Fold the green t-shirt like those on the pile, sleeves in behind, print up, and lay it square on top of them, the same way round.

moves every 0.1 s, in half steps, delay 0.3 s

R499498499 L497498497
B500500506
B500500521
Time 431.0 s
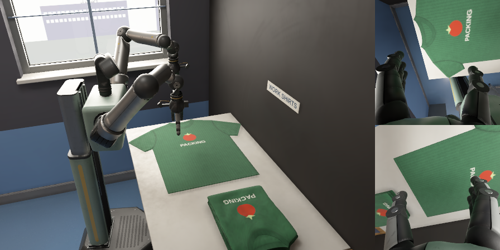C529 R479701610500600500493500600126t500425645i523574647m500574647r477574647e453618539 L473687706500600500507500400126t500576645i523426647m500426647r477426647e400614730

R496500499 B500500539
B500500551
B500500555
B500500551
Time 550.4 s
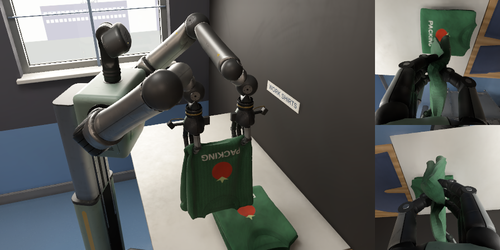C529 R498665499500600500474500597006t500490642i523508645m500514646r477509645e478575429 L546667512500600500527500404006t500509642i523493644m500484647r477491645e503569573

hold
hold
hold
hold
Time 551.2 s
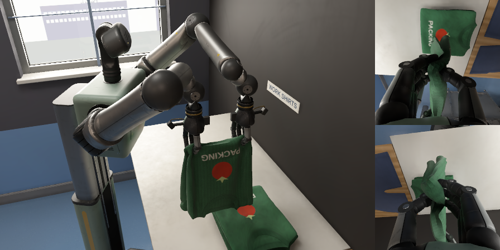C529 R498665499500600500474500597006t500490642i523508645m500514646r477509645e478575429 L546667512500600500527500404006t500509642i523493644m500484647r477491645e503569573

hold
hold
hold
hold
hold
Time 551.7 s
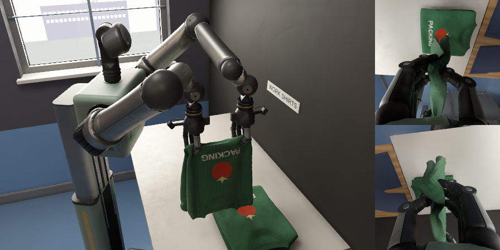C529 R498665499500600500474500597006t500490642i523508645m500514646r477509645e478575429 L546667512500600500527500404006t500509642i523493644m500484647r477491645e503569573

R501498499 L500498500
R504498496497500500500 L504496499497500500500
R510496493496500499500e497492508 L510496496496500499500
R516494490496500499500e491484511 L516496493496500499500
R521494488494500497500e489478514 L521494488494500497500
R527494482492500497500e491480517 L527492482492500497500
R533492476492500497500e497486517 L533492476490500498500
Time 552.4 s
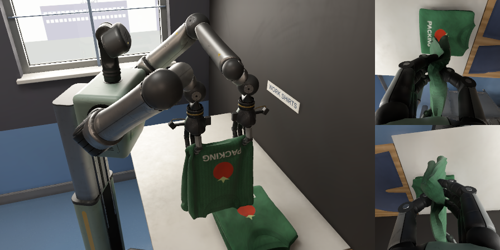C529 R501665497500600498474502596006t500490642i523508645m500514646r477509645e477573430 L548667511500600498527498404006t500509642i523493644m500484647r477491645e504570573

R539492474489500497500e494480523 L539492474489500497500
R544492468487500496500e491474531 L543492469487500496500
R547492465487498496500e494480531 L546492467487500496500
R549490461484498496500r500492497 L549492461484500496500
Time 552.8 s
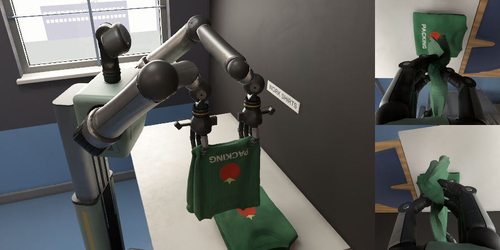C529 R508664493502600493474507596006t500490642i523508645m500514646r477509645e475569434 L556665506502600492527492404006t500509642i523493644m500485647r477491645e506573571

R551492455483500494500i500492497 L553492457483500494500
R552494453483500494500 L551494455483500494500
R550496451482500496500 L549494453483500494500
R546496452483500494500 L544496454484500496500
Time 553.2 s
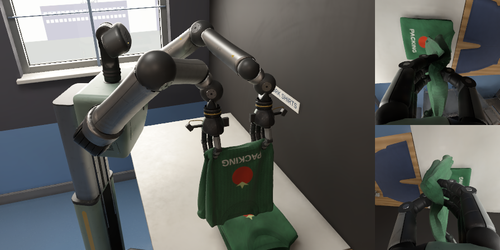C529 R519662485505598483473518595006t500490642i523508645m500514646r477508645e475565440 L567664498505598482527482405007t500509642i523493644m500485647r477491645e509578567

R542496454483500494500t500518491 L542496454484500496500
R537498452483500494500e512502527 L539498454482500496500
R535500455484500496500e511502526 L535500455483500494500
R533500457484500496500 L533500457483500494500t500483491
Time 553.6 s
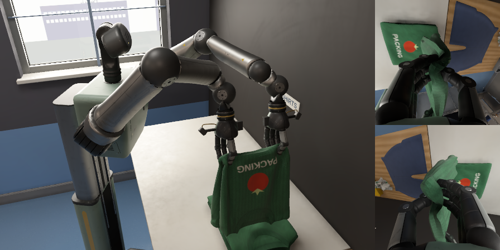C529 R530662474508595471474530592006t500490643i523508645m500513646r477508645e477566445 L578663488508595471526470408007t500509642i523493644m500485647r477491645e512585561

R530502457484500496500i500492497m500487495 L530502457484500496500
R526504458486500494500 L526504458486498497500
R522506459487500496500 L522506459487500496500
R519506462487500496500t500519490 L517506463487500496500
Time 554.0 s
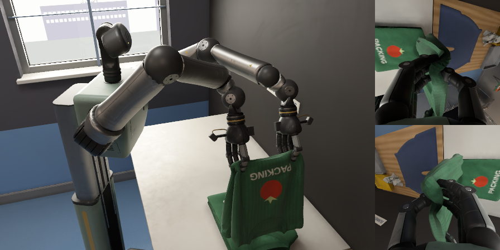C529 R539662464511591460475541588006t500489643i523507645m500513646r477508645e479566449 L587664477511591460525459412007t500509642i523493644m500485647r477491645e515593555

R515504469489500497500 L515506469489500497500
R509504475492500497500 L512504475490500496500
R507506479492500497500 L506504480492500497500r500509497
R504506482 L503504483492498497500
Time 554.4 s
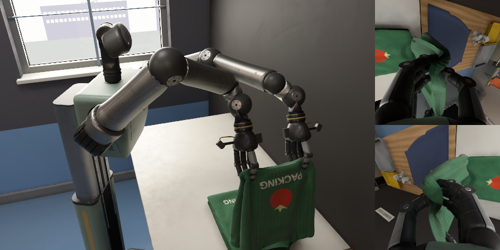C529 R544664455513587452476550584006t500489643i523507645m500513646r477508645e481568450 L592665468513587452524451416007t500509643i523493644m500485647r477491645e515601550

R503504486494500497500r500492497 L502504487i500507498
R502502490 L500502492496500499500
R499502493496500499500 L499502493t500482490
R499500496 L497500497r500509496
